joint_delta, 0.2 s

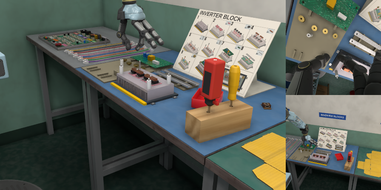R joints 4 31 -3 105 -4 43 66, 708 -92 127, 3 -7 -100, 33 -94 8, 23, tips 0 -24 176, 30 125 157, 0 22 179, -30 124 157. Torso joints 460. Base. Camera -87 -1140 457, 58 71 -40, 78 -63 0

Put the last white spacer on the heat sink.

R458502506495500501528500t500501500i500500500m500500500r500500500 B500500500
